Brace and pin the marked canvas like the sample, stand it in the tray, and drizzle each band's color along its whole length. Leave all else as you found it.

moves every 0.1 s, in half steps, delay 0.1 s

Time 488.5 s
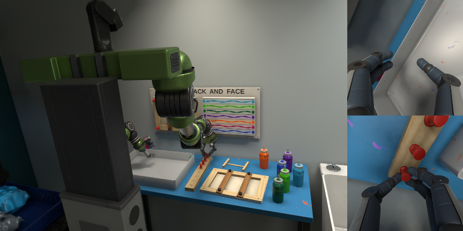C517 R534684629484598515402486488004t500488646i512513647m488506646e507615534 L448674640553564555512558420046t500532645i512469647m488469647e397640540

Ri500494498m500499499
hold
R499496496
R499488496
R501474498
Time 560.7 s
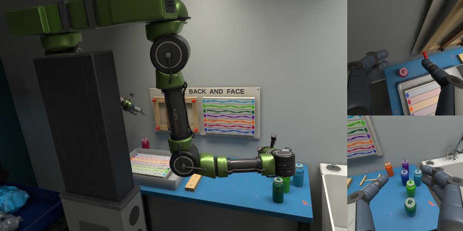C517 R596628509554526580583500444064t500459645i512540647m488540647e495606467 L431619674551568552572500431064t500541645i512460646m488460647e390585570

R499498497500500500500
L499498497
hold
hold
R501500498 L501500496
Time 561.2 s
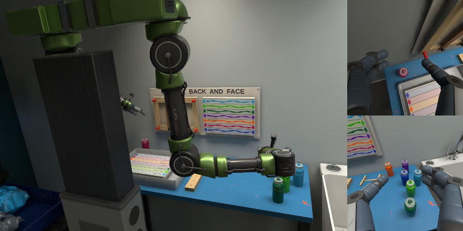C517 R595627509554526580583500444064t500459645i512540647m488540647e495606467 L431619674551568552572500431064t500541645i512460646m488460647e390585570

hold
R501500498
hold
hold
B496501500
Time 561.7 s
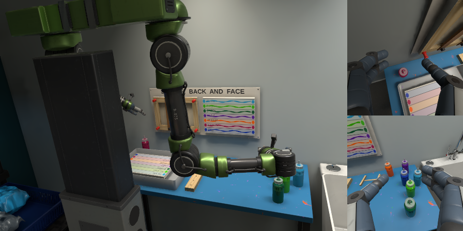C517 R596628509554526580583500444064t500459645i512540647m488540647e495606467 L431619673551568552572500431064t500541645i512460646m488460647e391586570

B485502500
B475502500
B473502501
L492490487503500499500 B484501501
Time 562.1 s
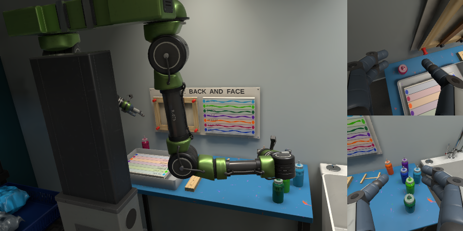C517 R592628503554526580583500445064t500459645i512540647m488540647e491606460 L427620667551569552572500431064t500541645i512460646m488460647e387586562

hold
hold
R511508518497500501500
hold
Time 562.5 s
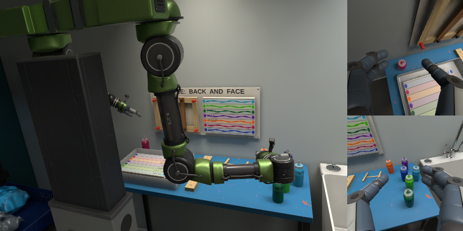C517 R591628501554526580583500445064t500459645i512540647m488540647e491606459 L426619665551568553572500431064t500541645i512460646m488460647e386585562

hold
hold
R492494487
L497496495
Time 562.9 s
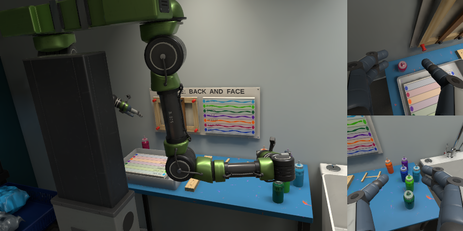C517 R591627501554526580583500444064t500459645i512540647m488540647e491606459 L426619665551568553572500431064t500541645i512460646m488460647e386586561

hold
hold
hold
hold
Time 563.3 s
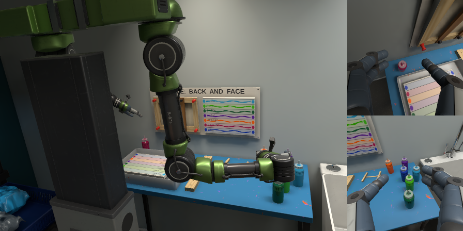C517 R591628502554526580583500444064t500459645i512540647m488540647e491606459 L426620666551568553572500431064t500541645i512460646m488460647e386585562

R497500495 L497498495
R497506495e500510500 L497506495e499508502
R499520496e500522500 L497518495e501520503
R501536498e500538500 L499534497e501536503
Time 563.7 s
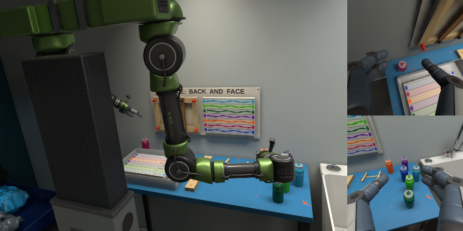C517 R591629501554526580583500444064t500459645i512540647m488540647e491607459 L426621665551568553572500431064t500541645i512460646m488460647e386587562

R500548500e500548500 L500548500e501546503
R500560500e500554500 L500560500e501552503
R498564499e500554500 L501564498e499554502
R499560497e500554500 L499560497e500552500
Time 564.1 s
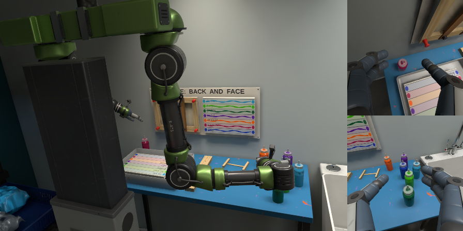C517 R591638502554526580583500444064t500459645i512540647m488540647e491615459 L426630666551568553572500431064t500541645i512460646m488460647e386595562

R499554497e500552500 L499554497e499552502
R499552496e500554500 L499552497e499552502
R499554497e500554500 L499552497e501552503
R499554497e500554500 L499554497e499552502
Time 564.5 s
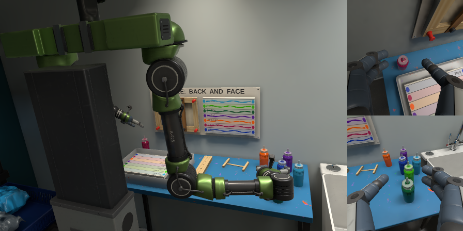C517 R591648501554526580583500444064t500459645i512540647m488540647e491624459 L426640666551568553572500431064t500541645i512460646m488460647e386604562

R498552499e500554500 L499550497e499552502
R499552497e500554500 L499550497e499552502
R499550497e500554500 L499550497e501552503
R501550498e502554501 L499550497e501552503
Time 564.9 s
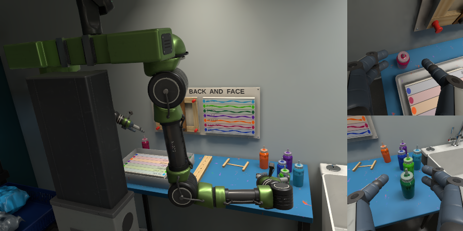C517 R591657502554526580583500444064t500459645i512540647m488540647e491633459 L426649666551568553572500431064t500541645i512460646m488460647e386613562

R501552498e502554501 L501552498e501552503
R501554498e502554501 L501552498e501552503
R499552497e500554500 L501552498e501552503
R499552497e500554500 L499552497e499552502
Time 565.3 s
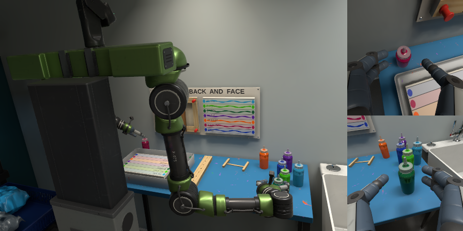C517 R591666501554526580583500444064t500459645i512540647m488540647e491642459 L426658666551568553572500431064t500541645i512460646m488460647e386622562

R498550499e500554500 L499550497e499552502
R498546499e500554500 L499544497e499552502
R498534499e500548500 L498532499e501546503
L498518499
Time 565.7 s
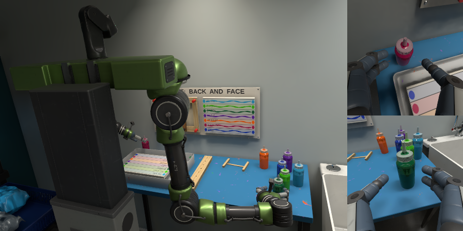C517 R591674502554526580583500444064t500459645i512540647m488540647e491651459 L426666666551568553572500431064t500541645i512460646m488460647e386631562

hold
R501502498 L499500497
hold
hold
